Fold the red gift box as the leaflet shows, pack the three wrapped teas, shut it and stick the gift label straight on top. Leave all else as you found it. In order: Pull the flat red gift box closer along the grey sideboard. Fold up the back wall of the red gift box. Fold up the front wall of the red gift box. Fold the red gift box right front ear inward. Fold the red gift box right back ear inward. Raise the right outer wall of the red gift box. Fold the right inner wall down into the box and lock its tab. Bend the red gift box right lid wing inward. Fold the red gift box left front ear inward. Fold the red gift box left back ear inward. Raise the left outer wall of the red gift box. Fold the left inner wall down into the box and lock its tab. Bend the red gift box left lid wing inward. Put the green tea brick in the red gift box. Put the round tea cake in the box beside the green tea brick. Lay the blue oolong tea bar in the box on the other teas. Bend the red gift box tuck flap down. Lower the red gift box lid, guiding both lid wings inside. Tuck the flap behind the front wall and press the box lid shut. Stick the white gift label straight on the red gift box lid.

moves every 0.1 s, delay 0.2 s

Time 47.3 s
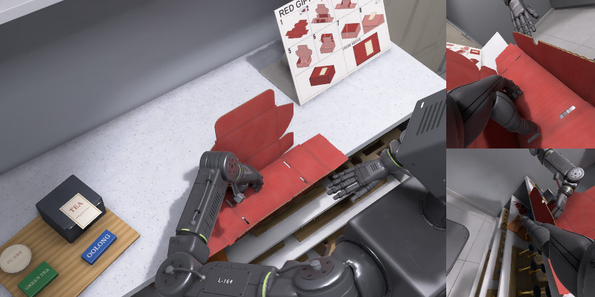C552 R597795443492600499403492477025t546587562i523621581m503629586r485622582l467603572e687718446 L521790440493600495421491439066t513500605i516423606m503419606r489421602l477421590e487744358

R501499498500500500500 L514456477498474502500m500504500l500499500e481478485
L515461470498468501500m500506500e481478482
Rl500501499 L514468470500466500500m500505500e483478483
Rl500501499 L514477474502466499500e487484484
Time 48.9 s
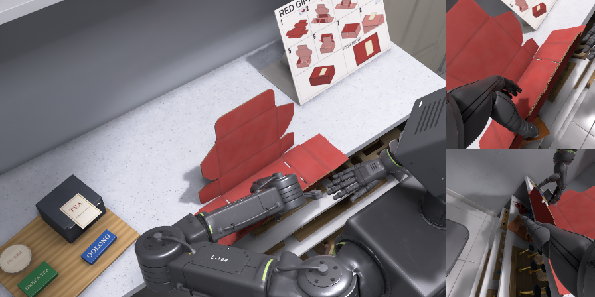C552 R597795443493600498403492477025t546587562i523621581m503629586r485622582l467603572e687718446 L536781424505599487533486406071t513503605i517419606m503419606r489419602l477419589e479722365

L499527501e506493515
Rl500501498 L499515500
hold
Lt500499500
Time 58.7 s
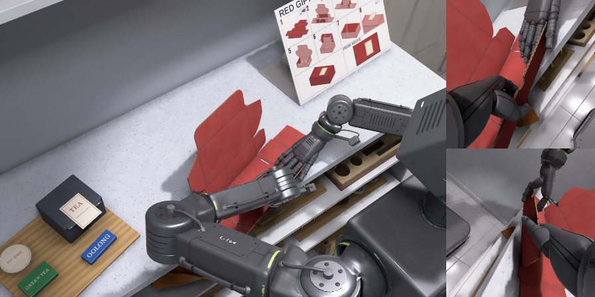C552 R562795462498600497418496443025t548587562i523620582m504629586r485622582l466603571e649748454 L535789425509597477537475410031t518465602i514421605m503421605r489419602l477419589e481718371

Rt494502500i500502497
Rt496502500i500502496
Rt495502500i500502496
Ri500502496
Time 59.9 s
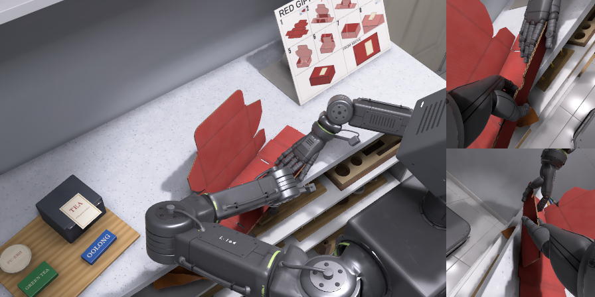C552 R562795462498600497418497443026t547587562i522623575m504629586r485622582l466603571e650748454 L535789425509597477537475410032t518465602i515421605m503421605r489419602l477419589e481718371

R526499521i500499502
R523497518500501500500t497501501i501499503
R525495519501504499500t499500501
R528493520501508498500t501499500i502498503
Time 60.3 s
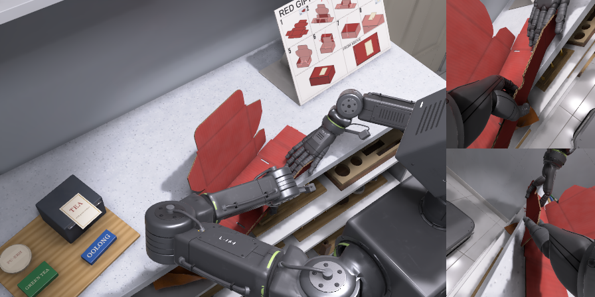C552 R571795469499600499418498443024t543589562i521623576m504629586r485622582l466603571e656745454 L535789426509597477537475410030t518464602i515421605m503422605r489419602l477419589e481718371

R524494517501508498500t502499500i503498503
R514496510501505499500t501500500i501498504
Rt503499500i500498503
Ri499499502
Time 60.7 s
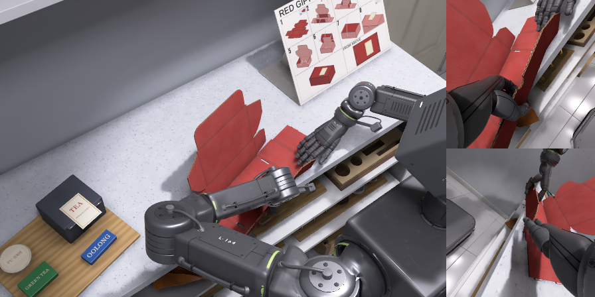C552 R579793475500600499414500449024t544588563i523621579m504629586r485622582l466603571e662741454 L535789426509597477536475410030t518464602i515421605m503422605r489419602l477419589e481718371

R500500499
hold
R498501504500499500500
R492502517499495501500e482501509
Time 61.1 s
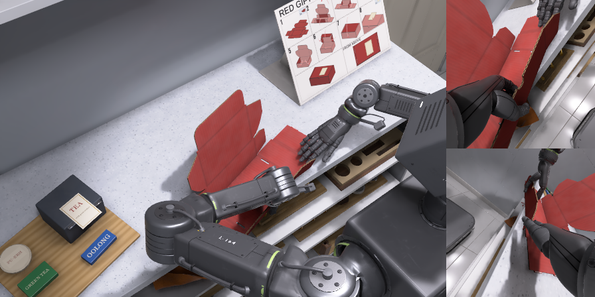C552 R580793475500600500413500450025t546587562i522620582m504629586r485622582l466603571e663741454 L535789426509597477536475410030t518464602i515421605m503422605r489419602l477419589e481718371

R483503527498491502500e467499516
R469504530498489504500e453497521
R460507523497490505500e447497519
R457512511497493505500
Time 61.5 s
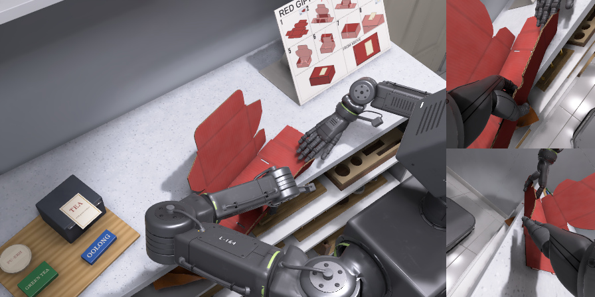C552 R577794481499600498417498445025t547587562i522620582m504629586r485622582l466603571e654741458 L535789426509597477537475410030t518464602i515421605m503421605r489419602l477419589e481718371

R464517501497495505500
R476521496498498504500
R488521495
R496515497
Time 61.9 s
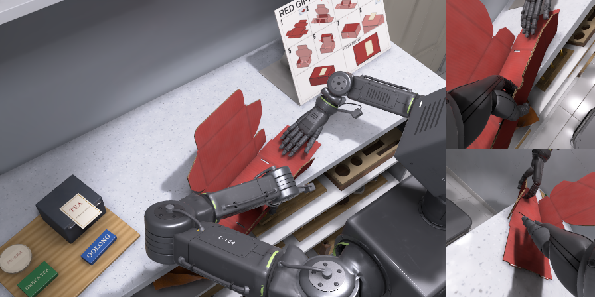C552 R564798484494600494422491438025t547587562i522620582m504629586r485622582l466603571e640743460 L535789426509597477536475410030t518464602i515421605m503422605r489419602l477419589e481718371

R501509496500501500500m499500500 L501506497498502499500
R507506492501504499500i500499500 L499506497498505499500
R511505487501508498500i500499501m499498503 L498506497498508499500
R516504483501510498500i501498502m500497504r501498503 L497506496497511499500
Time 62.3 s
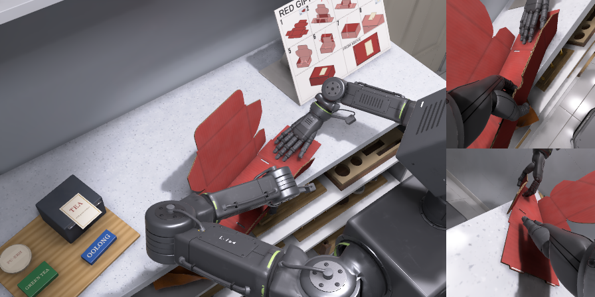C552 R563801484490599492422488439027t547587562i522622580m504632581r485623580l466603571e640744459 L535789426509597477536475410030t518464602i514421605m503421605r489419602l477419589e481718371

R518503481501511498500i502499502m501496505 L497506496497512499500
R519503481501510498500i503498503m503495506 L497506495497512499500
R519503481501510497500i503497503m503494507r502496505 L497506495498512499500
R519503481501510497500i502496504m504494507 L496506495498512499500
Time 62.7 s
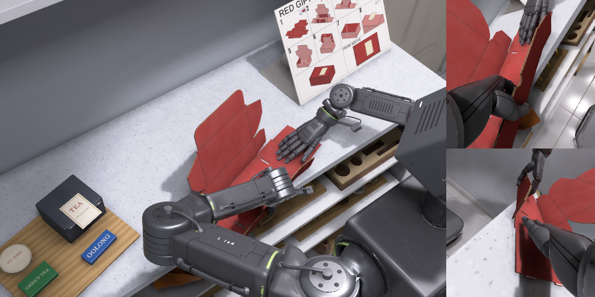C552 R567802479489599494415488448028t547587562i521623579m501633580r484624579l466603571e651745456 L534789425507597476526475407030t518464602i514421605m503422605r489419602l477419589e480717369

R520503482501510498500i502496504m504493508r503495505 L496506495497512500500
R520504481501511498500i502497504m505493508 L496506495497512500500
R518504483500509498500m505493508 L497506495497510500500
R513504488i502497504m505492508
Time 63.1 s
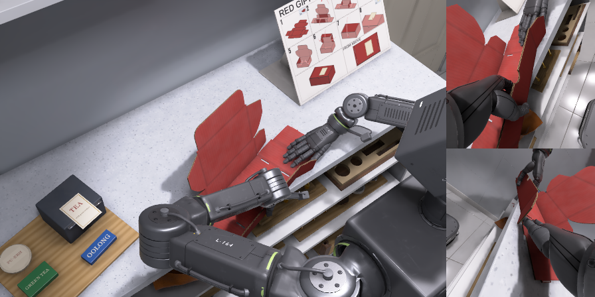C552 R572801474489599495409488460027t546588563i522622579m502632581r484623580l466603571e661743453 L533789425503597475513475404031t518464602i515419605m504422605r489419602l477419589e479715368

Rt502499500i502496505m505492509
R505504496501500497500t503499500m504492509
Rm504491510r502496505
R503504497i501497503 L499506497497501500500
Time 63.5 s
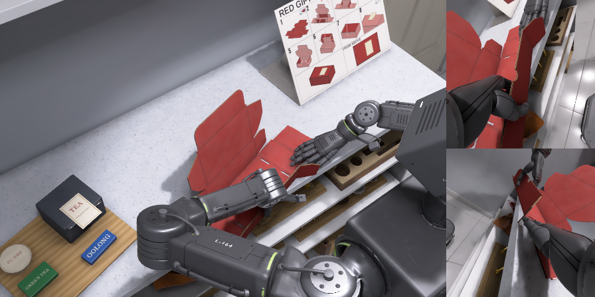C552 R575801471488599495407487467026t544588563i523622580m503631582r485623580l466603571e665742452 L532789424502597475507475403031t518464602i514418605m504421605r489419602l477419589e478715367

Rt504499500r502495505
Rm504490511r502495506
Ri501495505
Rt504499499m504489512
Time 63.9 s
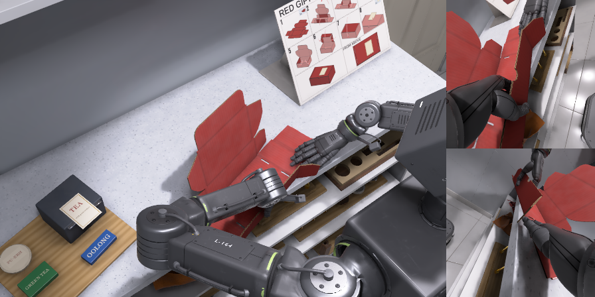C552 R575801471488599496406487467026t546587563i523621580m504631582r485622581l466603571e666742452 L532789424501597475506475403031t518464602i514418605m504421605r489419602l477419589e478715367

R501500501t503499499m504488512 Lt495511502i503506500m500505500r500506500l500505502
R498491508m503487513 Li503512500m500511500r500511500l500510502
R500484519501496496500i500496505m503487513r501496504 L500504498498498500500t495510502i503514501m499512500r500512500l500512502
R511480533502494495500i499497503m502488512r500496504 L501497501498494500500t498508501i502516501m500512500r500512500l500512500
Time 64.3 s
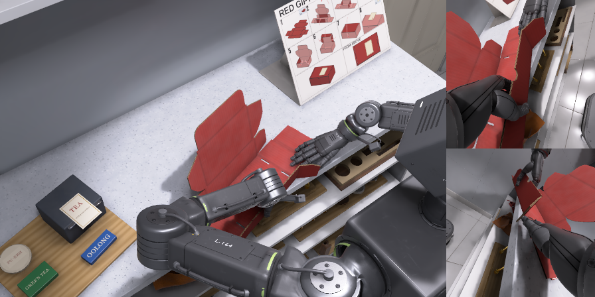C552 R575801471488599496406487467025t548587562i524620582m504630584r486622582l466603571e665741452 L532790424501597475506475403035t516468603i515418604m504423605r489422602l477422591e478715367

R525482531502494495500i499502498r499501498 L501494504500489500500i501516501m500505500r500507500e503497507
R537486512501498496500t499500501i499503496r498503496 L501493506502482501500i500512500m500505500r500505500l499501499e505501509
R543491486501502498500t498501501i499504496m497506495r499504496 L502494506504476501500t500500499i501500500m500501500r500504500l499501500
R543495465501505499500m496510490 L503497504504472502500t501489497i500503500m500504499e507504512
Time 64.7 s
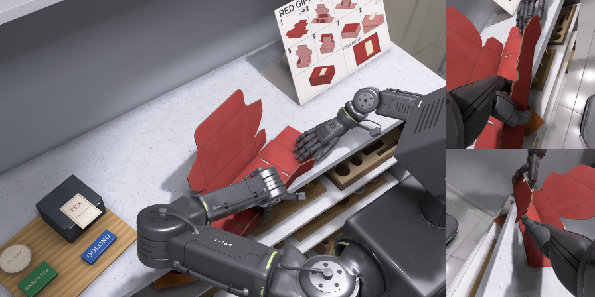C552 R579795480492600497408492462019t549586562i523618584m508618596r486618585l466603571e665738454 L532789425503597475514474404030t513478604i517435605m504436605r489435602l478436592e479714368

R541498453500506499500m497510490r500501499 L503499504505471502500t500504500m500502500e510498518
R539500448500507499500m498505495 L502501504505471502500e511489523
R537501447499508499500m500502497 L501502504505475501500e512489522
R535500446499508500500 L500501502503483501500
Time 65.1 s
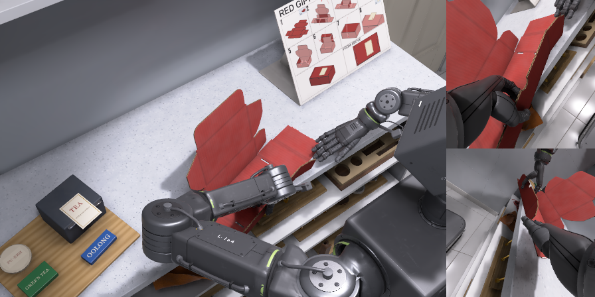C552 R593794471494600498406493467024t547587563i522621581m504628587r486621582l466603571e681727449 L533788427508598481542479412024t513476603i517438605m504439605r489438602l477436592e482715373

R524500445499507500500
R503501445
R487501453m500499500 L499500499
R484501470500501500500m500502497
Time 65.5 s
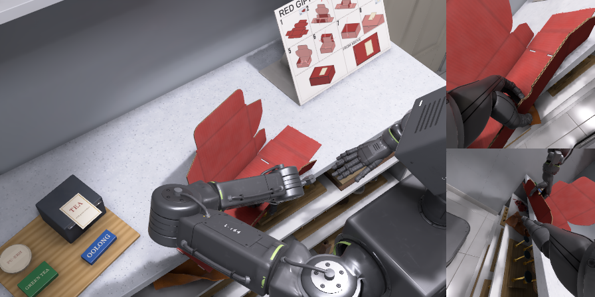C552 R604794454494600499403494475024t547587563i522621581m504627589r486621582l466603571e689713446 L533788429510598486558483421030t513482604i517439605m504439605r489438602l477436592e484713377

R490500485
hold
hold
hold
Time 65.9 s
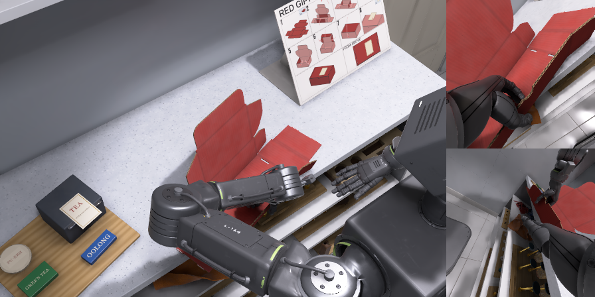C552 R600794444494600499403494476023t547587563i522621581m504626590r486621582l466603571e689716445 L533788429510598486559482421031t513482604i517439605m504439605r489438602l477436592e484713377

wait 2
L500500498
R499500498
L499500498
L499500498
R500499498
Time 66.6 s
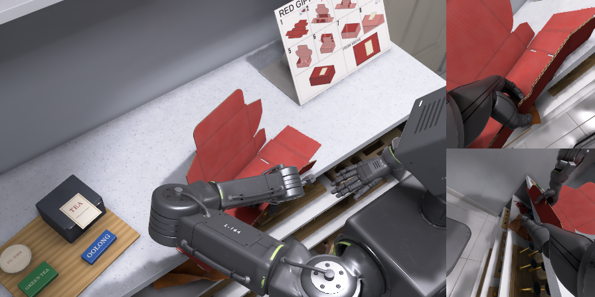C552 R599795444494600498403494476023t547587563i522621581m504626590r486621582l466603571e689717445 L533788429510598486558483421031t513482604i517439605m504439605r489438602l477436592e484713377

hold
hold
Lt500499500i500502500m500502500r500502500l500502500
Lt500496500i500505500m500505500r500505500l500505500
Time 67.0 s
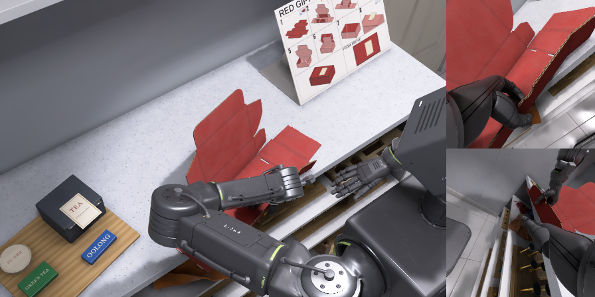C552 R599794444494600499403494476023t547587563i522621581m504626590r486621582l466603571e689717445 L533789429510598486558483421031t513482604i517439605m504439605r489438602l477436592e483713377

Ll500505500
Lt500499500i500505500m500505500r500505500l500505500
Lt500503500i500505500m500505500r500505500l500505500
Li500505500m500505500r500505500l500505500
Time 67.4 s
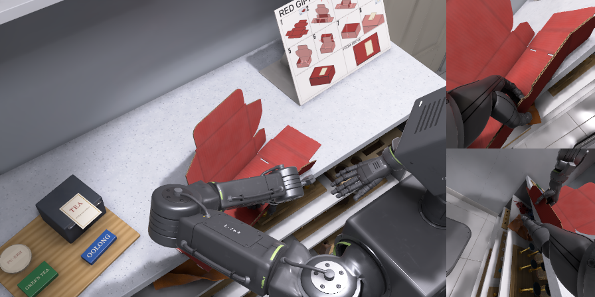C552 R599794444494600498403494476023t547587563i522621581m504626590r486621582l466603571e689717445 L533789428510598486558483421023t513479604i517444605m504444605r489443602l477442592e483713377

Li500505500m500505500r500505500l500505500
Li500505500m500505500r500505500l500505500
Li500505500m500505500r500505500l500505500
Li500505500m500505500r500505500l500505500
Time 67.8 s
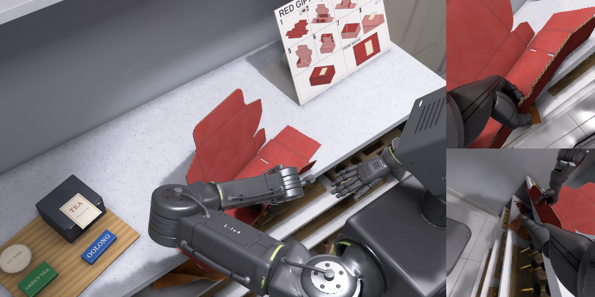C552 R599794444494600498403494476023t547587563i522621581m504626590r486621582l466603571e689717445 L533789429510598486558483421020t513482604i517450605m504450605r489450602l477448592e483713377

Li500505500m500505500r500505500l500505500
Li500505500m500505500r500505500l500505500
Lt500491499i500503499m500501499
Lt501480496i500508496m500503498
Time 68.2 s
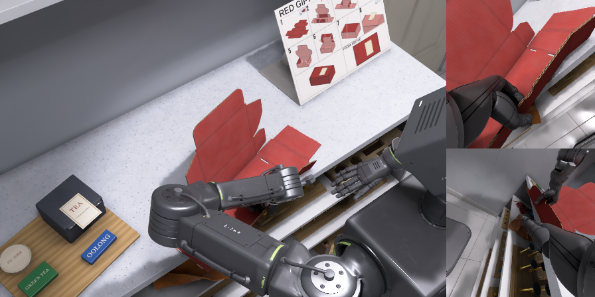C552 R599794444494600498403494476023t547587563i522621581m504626590r486621582l466603571e689717445 L533789429510598486558483421014t513483604i517455606m504456606r489456602l477454592e483713377

Lt502471491i499513493m500505496r500504500l500504500
Lt503476491i499515492m500506497
Lt502480492i498518492m500506498r500504500l500504500
Lt502480492i498520491m501506498
